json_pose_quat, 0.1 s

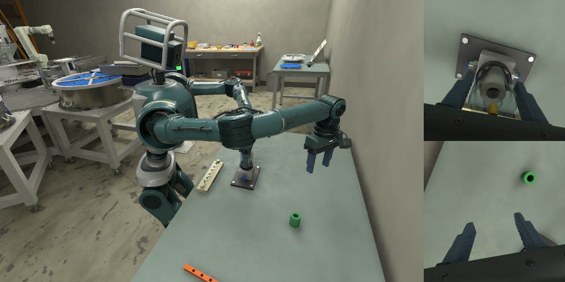R 560 -338 190, 0 0 -100, -93 -37 0, 62. L 364 -134 93, 0 0 -100, -38 -93 0, 64. Base. Camera 194 -926 645, 3 87 -49, 100 -6 -5
{"right": {"position": [0.560, -0.338, 0.190], "rotation": [0.002, -0.829, 0.559, -0.001], "gripper": 0.062}, "left": {"position": [0.364, -0.134, 0.093], "rotation": [0.002, -0.981, 0.193, 0.000], "gripper": 0.064}, "base": [0.000, 0.000, 0.000]}

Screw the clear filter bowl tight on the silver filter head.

{"left": {"rotation": [0.002, -0.999, -0.041, 0.000]}}
